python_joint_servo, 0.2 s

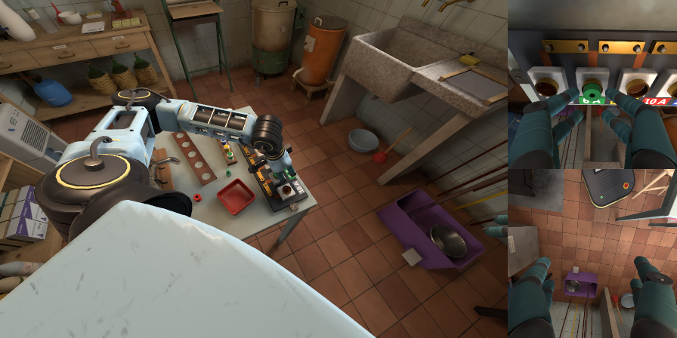R joints 112 77 -90 117 104 -106 -25, 388 -321 254, 0 0 -100, 38 93 0, 112, tips 19 -66 131, 19 66 131, -19 66 131, -19 -66 131. L joints 65 58 -82 128 -121 72 131, 424 140 53, 29 -18 -94, 50 86 0, 34, tips 19 25 131, 19 -25 131, -19 -21 131, -19 22 131. Torso joints 712. Base. Head 35 57. Camera 110 40 548, 44 31 -84, 57 -82 0
right.servo_j([1.948, 1.341, -1.567, 2.048, 1.822, -1.858, -0.441])
right.gripper.move(0.112)
right.move_thumb(0.019, -0.066, 0.131)
right.move_index(0.019, 0.066, 0.131)
right.move_middle(-0.019, 0.066, 0.131)
right.move_ring(-0.019, -0.066, 0.131)
left.servo_j([1.135, 1.011, -1.428, 2.231, -2.117, 1.260, 2.293])
left.gripper.move(0.034)
left.move_thumb(0.019, 0.025, 0.131)
left.move_index(0.019, -0.025, 0.131)
left.move_middle(-0.019, -0.021, 0.131)
left.move_ring(-0.019, 0.022, 0.131)
torso.move(0.712)
base.move(0.000, 0.000, 0.000)
head.move(0.610, 0.995)

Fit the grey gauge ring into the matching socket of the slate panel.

left.servo_j([1.159, 1.004, -1.415, 2.244, -2.074, 1.308, 2.283])
left.gripper.move(0.032)
left.move_thumb(0.019, 0.024, 0.131)
left.move_middle(-0.019, -0.023, 0.131)
left.move_ring(-0.019, 0.024, 0.131)
